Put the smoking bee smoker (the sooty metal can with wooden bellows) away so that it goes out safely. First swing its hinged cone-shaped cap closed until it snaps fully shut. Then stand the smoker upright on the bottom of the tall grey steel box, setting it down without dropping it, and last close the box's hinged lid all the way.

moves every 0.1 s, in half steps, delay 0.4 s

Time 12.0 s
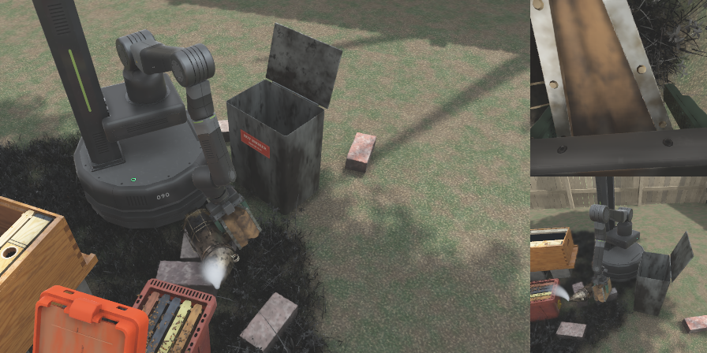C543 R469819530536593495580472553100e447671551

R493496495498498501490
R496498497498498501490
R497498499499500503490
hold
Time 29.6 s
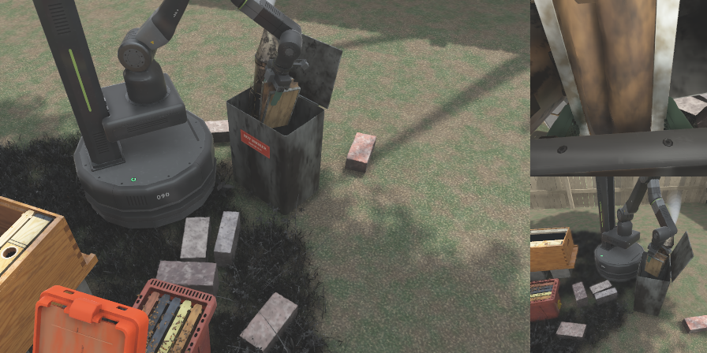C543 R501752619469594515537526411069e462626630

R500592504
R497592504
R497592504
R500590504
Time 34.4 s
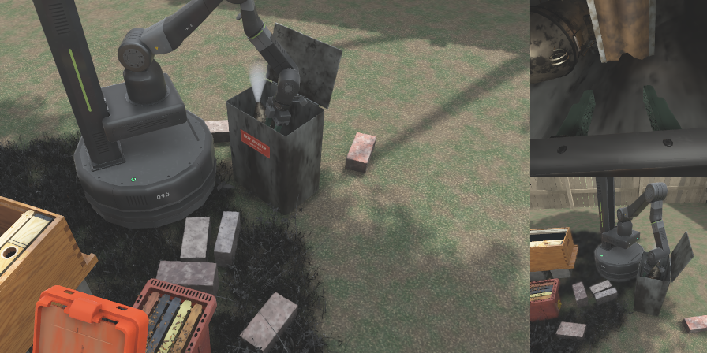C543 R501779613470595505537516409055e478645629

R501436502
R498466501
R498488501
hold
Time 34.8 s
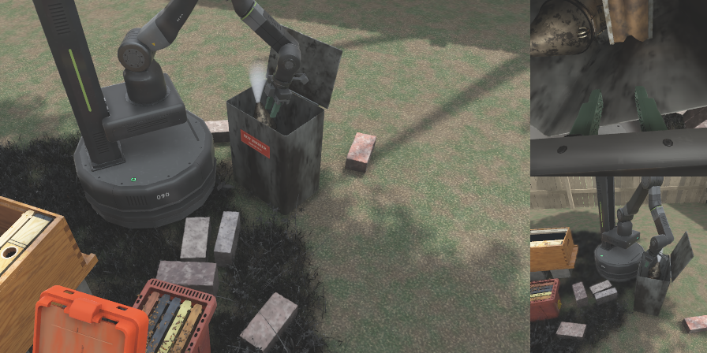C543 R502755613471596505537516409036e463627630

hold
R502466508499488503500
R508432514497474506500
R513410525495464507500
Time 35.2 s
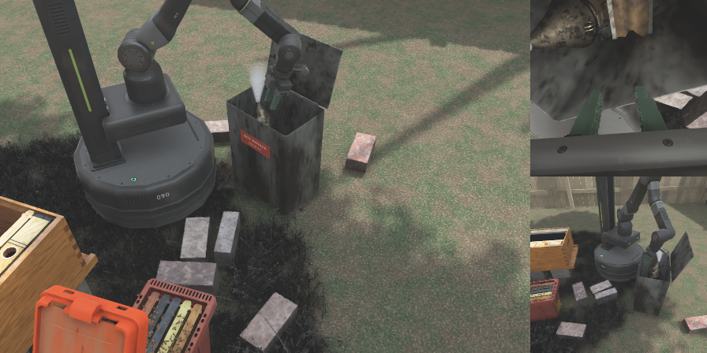C543 R502750613471595505537516409036e461625630

R517404536495460507500
R521404548496458509500
R524410553496456509500
R531416561496456509500
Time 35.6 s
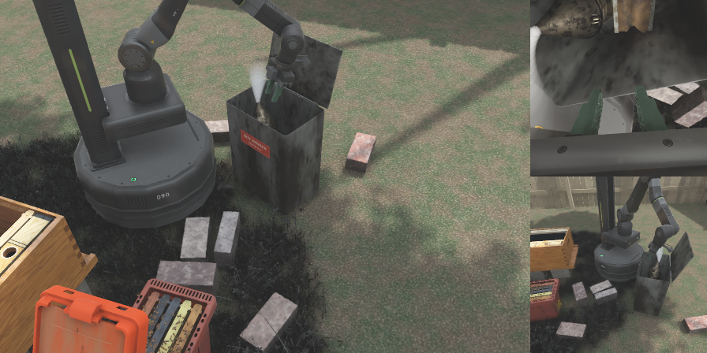C543 R503741615468595499548516414036e458622632

R532424567494454510500
R535432574495454512500
R538440579495454512500
R541450580494452510500
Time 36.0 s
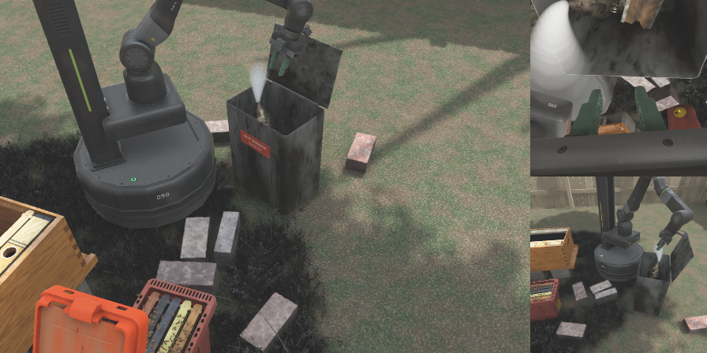C543 R508721625464592485572517433036e452617641

R542460582496450509500
R543470579497450511500
R544478576495452512500
R542490570494452510500
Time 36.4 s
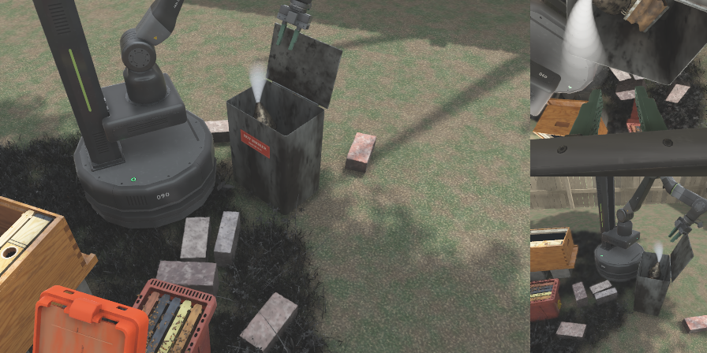C543 R518705644466588466591522465036e452620655

R543500563494452510500
R540510553494450510500
R539518543496450509500
R536528528496452509500
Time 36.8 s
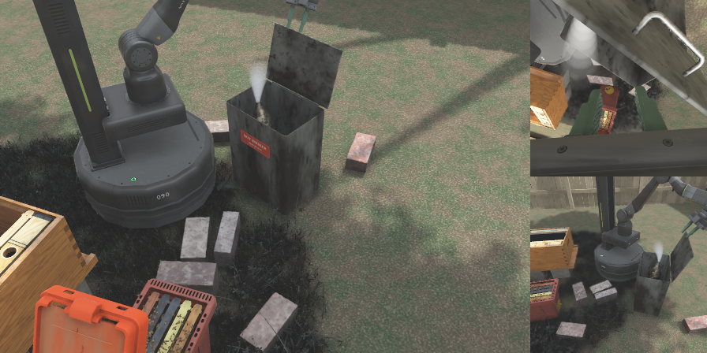C543 R528700661474584452596529500036e457627667

R533536514496452509500
R528548496494452510500
R524550485496452509500
R517548477497460506500
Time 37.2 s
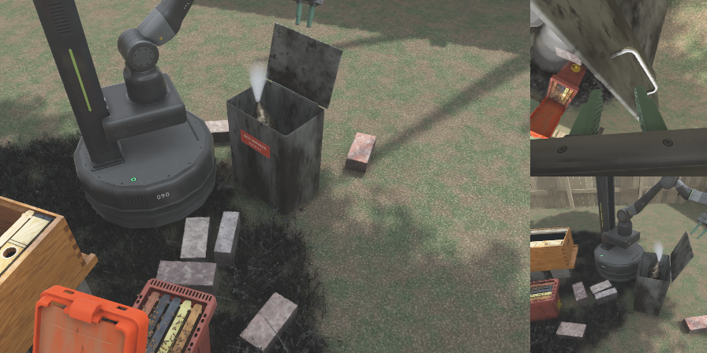C543 R536703670486581442589536529036e459633674

R510538476498470505500
R503522485499484503500
hold
hold
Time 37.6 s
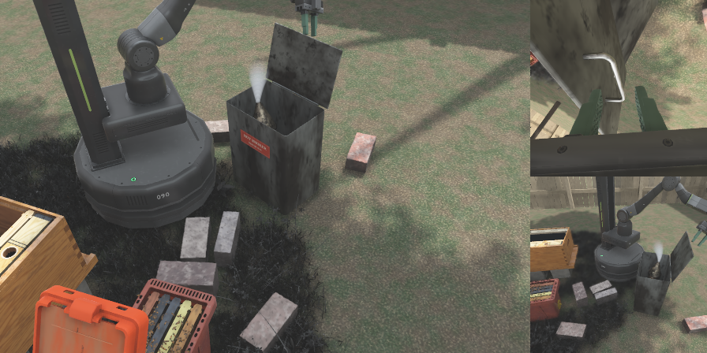C543 R542714669502578437570544556036e460636676

hold
hold
hold
R499498498
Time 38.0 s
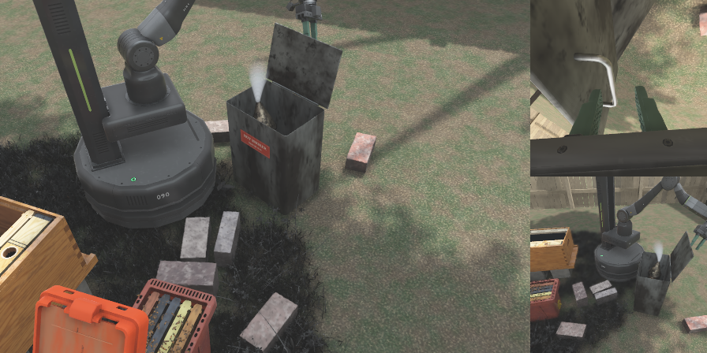C543 R542718666507577437563546563036e460635675

hold
hold
hold
R499514482
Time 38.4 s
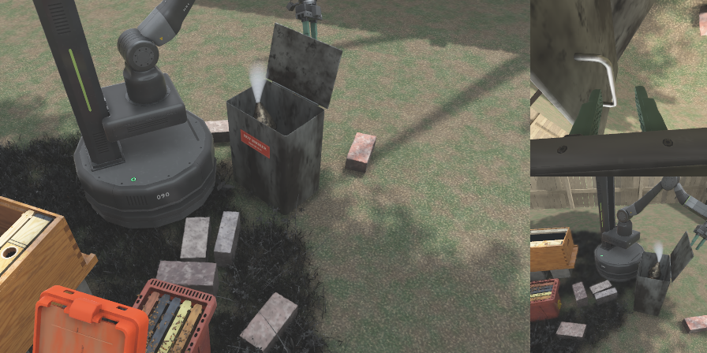C543 R542718666507577437563546563036e460635675

R499530469
R500534466
R500526475500500500480
R498514483
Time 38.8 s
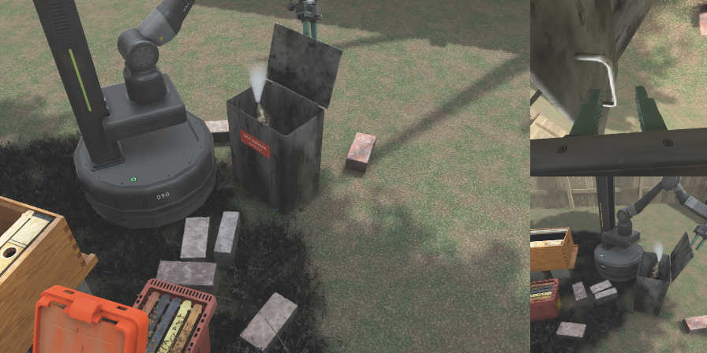C543 R543719665507577437563545563036e460635675

R497502490499500498470
R493494492
R492494493500500500500
R493496495
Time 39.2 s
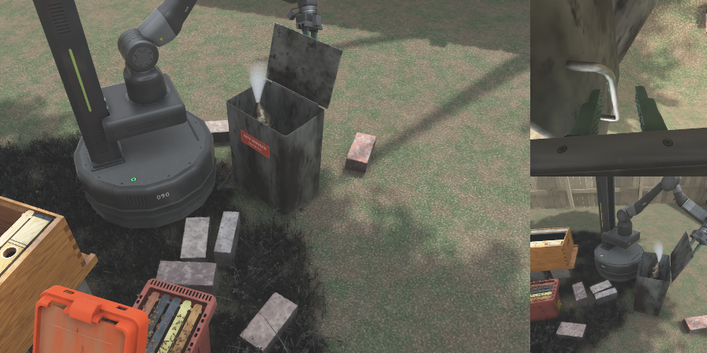C543 R543725659506577437563546562036e462636673

hold
R497498499
hold
hold
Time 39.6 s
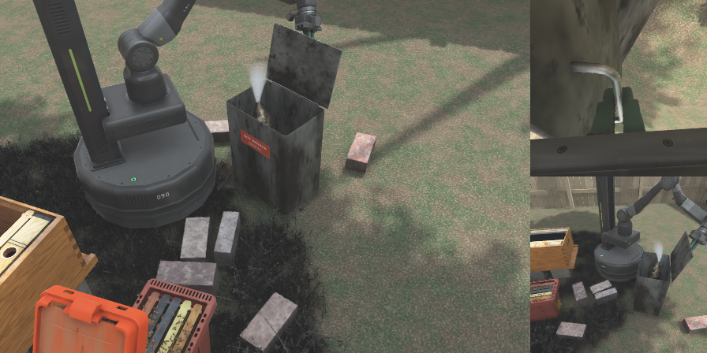C543 R542724658507577437564545562008e461635672

R485492485510500497500
R471486472521502493500
R459484461528502489500
R455486458528502489500
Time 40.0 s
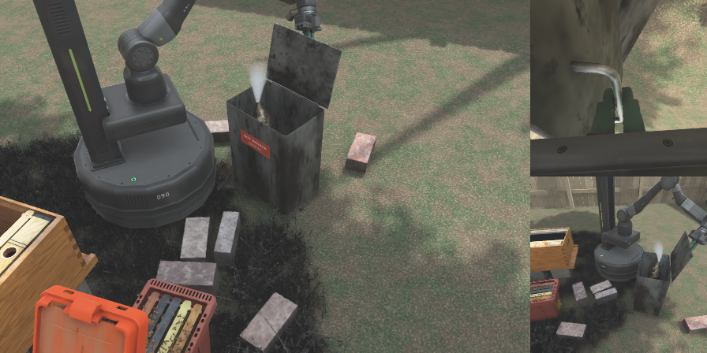C543 R541724658507577437564545562008e461634672

R453490455530502488500
R453494455530502488500
R453500455530502488500
R453504455530500488500
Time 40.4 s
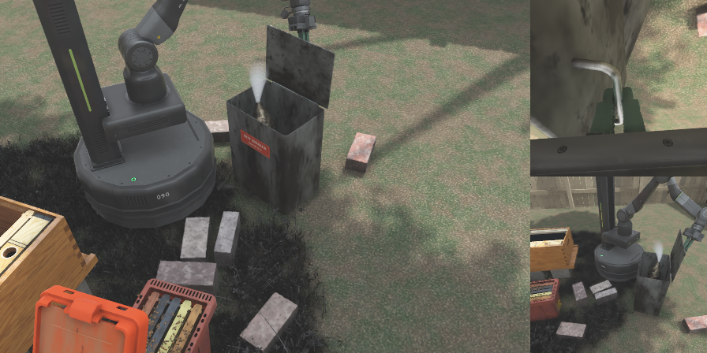C543 R535721652511585449568532567008e455625665

R453508455530500488500
R454512457528498489500
R458518459528498489500
R459522461530498488500
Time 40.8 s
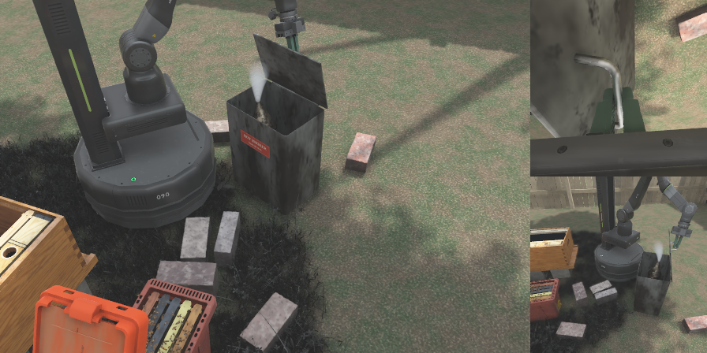C543 R525721642518593468571510569008e443613654

R459526463528496489500
R463528465526496488500
R468528470524496489500
R472526474522496490500
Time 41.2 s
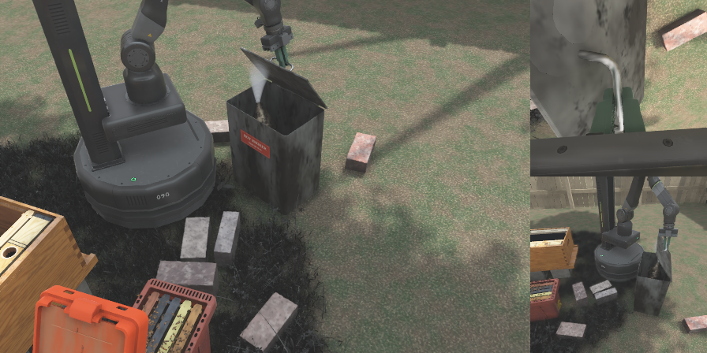C543 R515725633526596489571488569008e433606644

R476526477519496492500
R478524480517496493500
R482524483516496491500
R483526484516494491500
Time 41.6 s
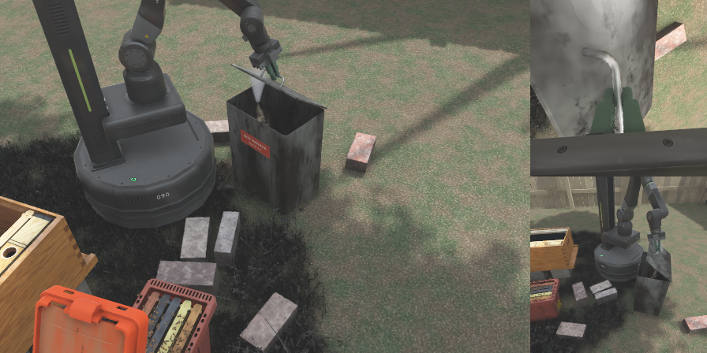C543 R507732626534594509568469566008e430605637

R483526486517494493500
R483526486517494493500
R487526489516494491500
R488524491514496492500
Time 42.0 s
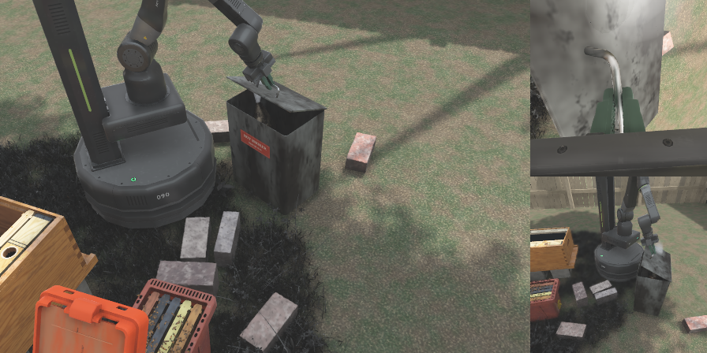C543 R502739622540589523564455562008e435607627

R491522491512496493500
R491520491512494493500
R492518493512494493500
R493516495509496495500
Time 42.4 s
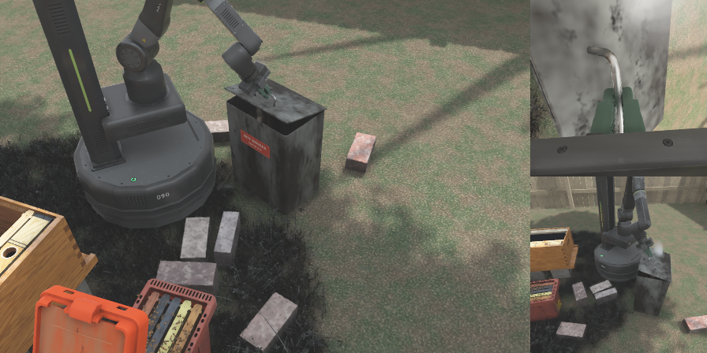C543 R500745619543584534560445558008e439610620

R495510496507496496500
R496506497505496497500
R496502497
R497500499502498499500
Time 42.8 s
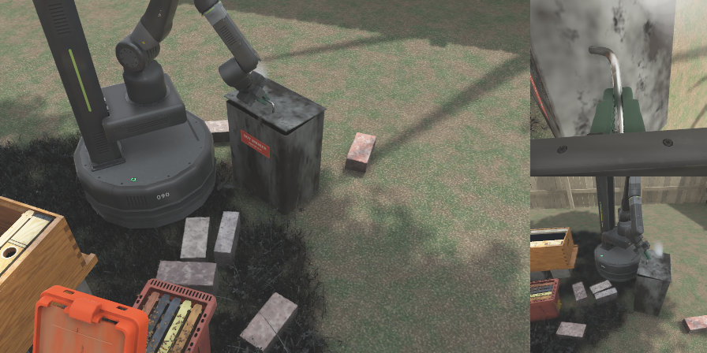C543 R498751618546578542556438554008e445615612

R497498499
R497498499502498499500
R497498499
R497498499502498499500
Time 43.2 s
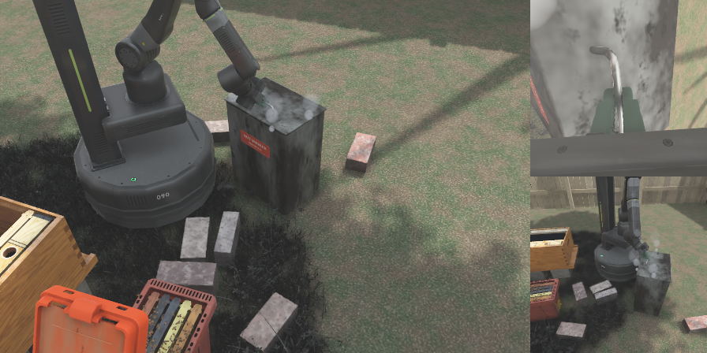C543 R498753618547576545555435553008e448618608

hold
R497496499
R497498499
R497498499502498499500
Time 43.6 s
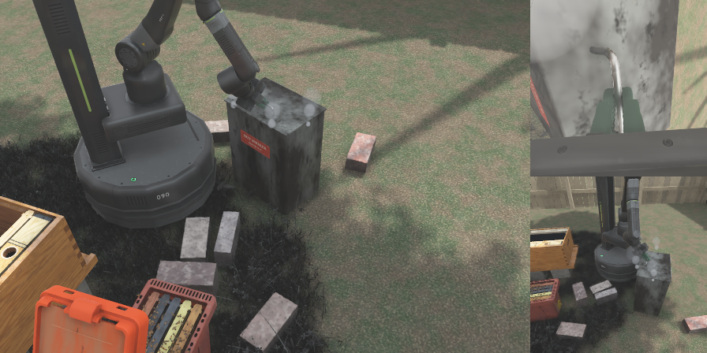C543 R498754618547575546554434552008e448619607

hold
R497498499
R497500499
R497500499502498499516
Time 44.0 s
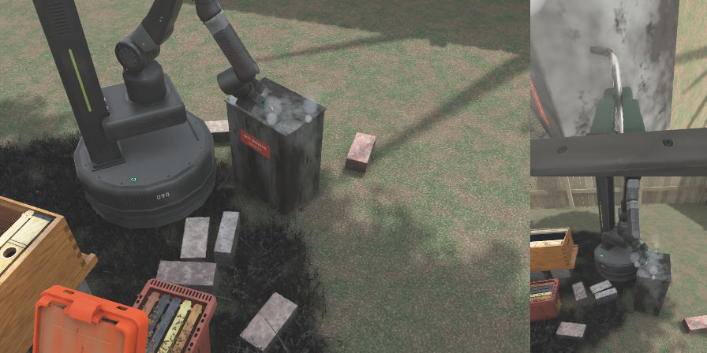C543 R498754618547575546554434552008e448619606

hold
hold
hold
hold
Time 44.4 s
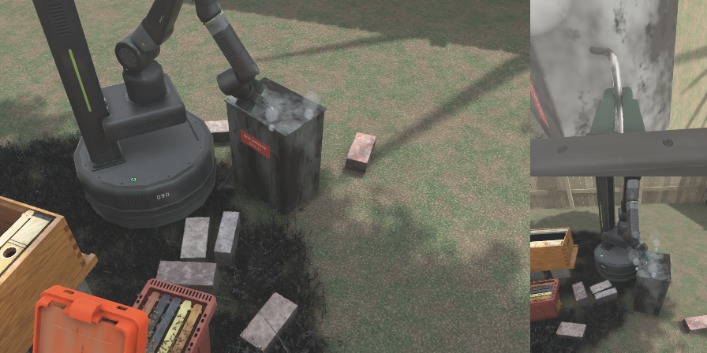C543 R498754618548574547553433552008e449619606

R498500501
hold
hold
hold
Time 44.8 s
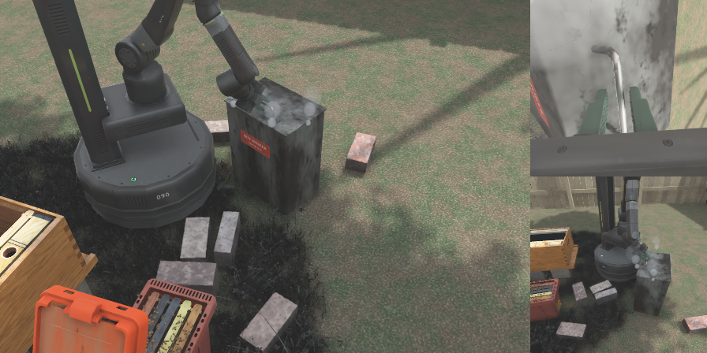C543 R497754617548574547553433551024e449620605

hold
hold
R499498503
R500498504
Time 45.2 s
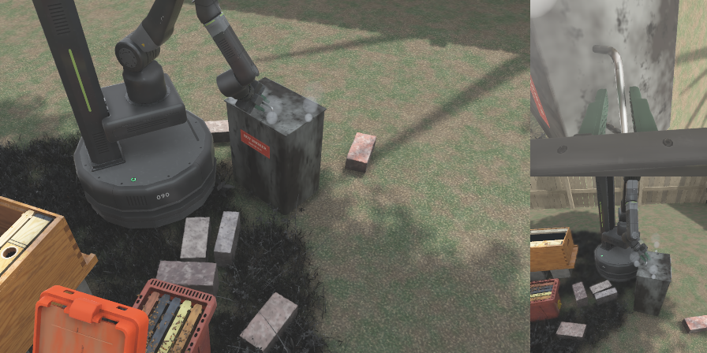C543 R497754617547574548553433552024e449620605

hold
hold
hold
R486480487500500500509
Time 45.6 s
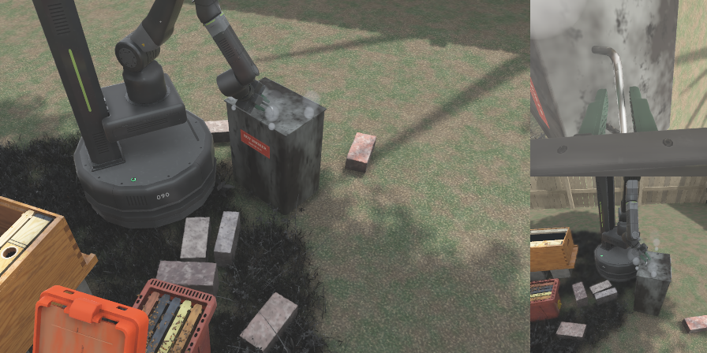C543 R497754618547574548553433552024e449620605

R472456474
R468436470
R470424470500500500540
R469412471500500500540
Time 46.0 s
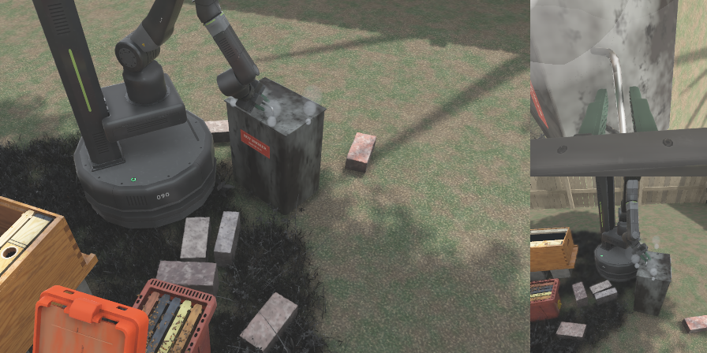C543 R496753617547574548553433552024e447619605

R469406471500500500540
R476418477500500500540
R482440483500500500540
R491468491500498500540
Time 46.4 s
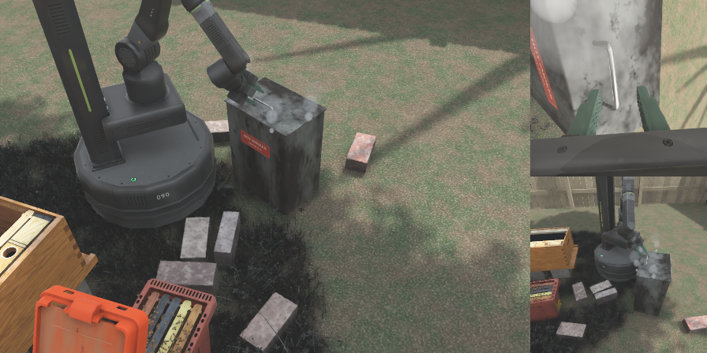C543 R490737610548574548553433551062e431608609

R496488497500498500523
hold
hold
hold
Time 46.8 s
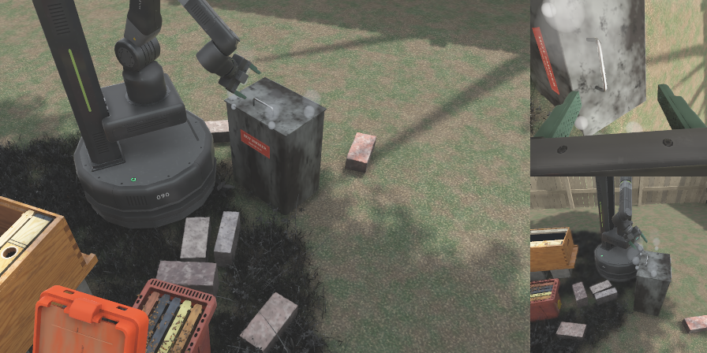C543 R485724606548574548553433551097e420603614

hold
hold
hold
hold
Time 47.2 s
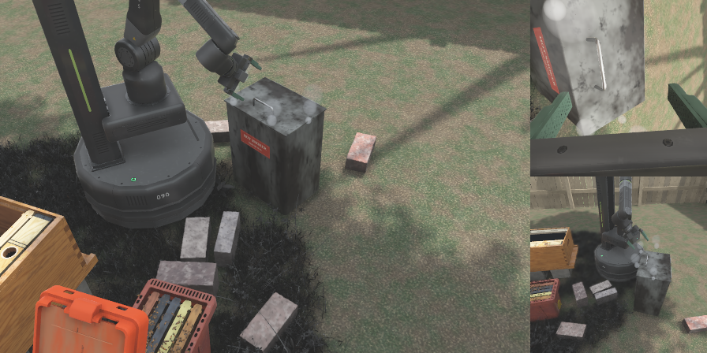C543 R485723606547574548553433552110e419602614

hold
hold
hold
hold
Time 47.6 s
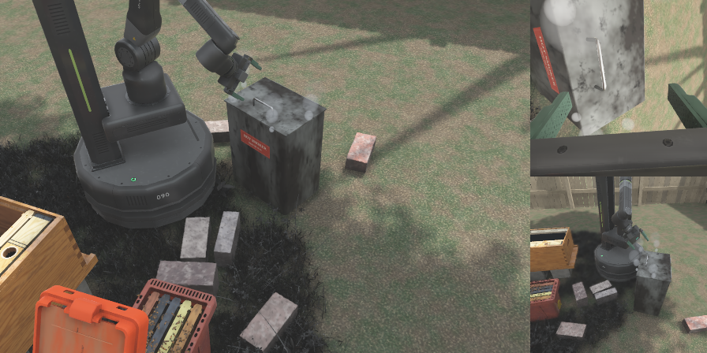C543 R485723606547574548553433552110e419602614

hold
hold
hold
hold
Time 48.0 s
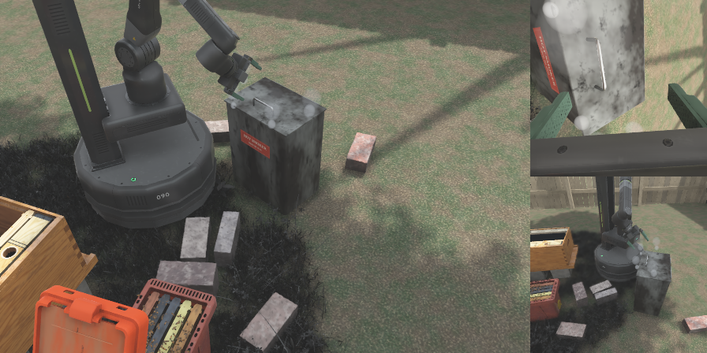C543 R485723606547574548553433552110e419602614

hold
hold
hold
hold
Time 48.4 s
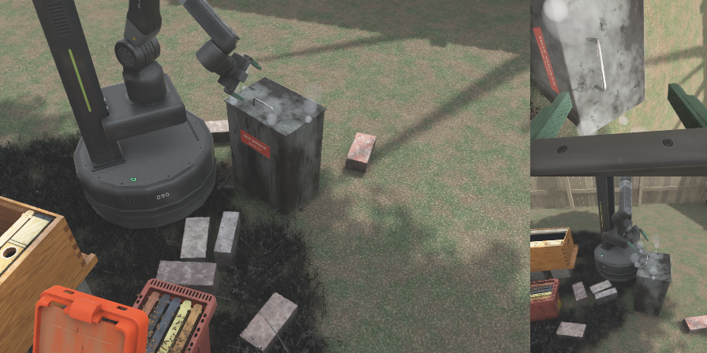C543 R485723606547574548553433552110e419602614

done
